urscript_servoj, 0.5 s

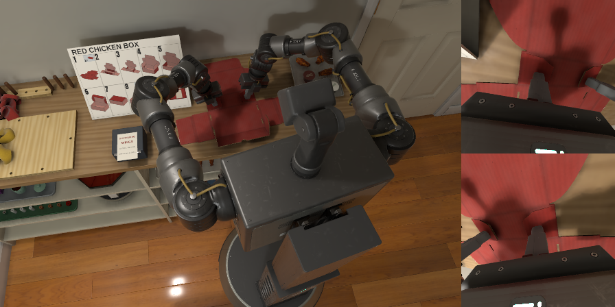R joints 87 11 -116 70 -50 12 -22, 606 -77 22, 3 26 -97, -9 -96 -26, 0. L joints 87 10 -116 68 -48 11 -33, 619 66 23, 6 -27 -96, -11 -96 26, 0. Torso joints 804. Base. Camera -205 249 1226, 43 -13 -90, -33 -94 -3
servoj([1.5178, 0.1925, -2.0250, 1.2159, -0.8691, 0.2061, -0.3799]) # right
rq_move(255) # right
servoj([1.5166, 0.1659, -2.0326, 1.1792, -0.8392, 0.1968, -0.5725]) # left
rq_move(255) # left
set_torso([0.804])
set_base([0.000, 0.000, 0.0000])

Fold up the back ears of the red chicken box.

servoj([1.6508, 0.2197, -2.0636, 1.3011, -0.9836, 0.2587, -0.3422]) # right
rq_move(172) # right
servoj([1.6310, 0.1433, -2.0772, 1.1260, -1.0148, 0.3699, -0.5979]) # left
rq_move(172) # left
set_base([0.000, 0.000, 0.0001])
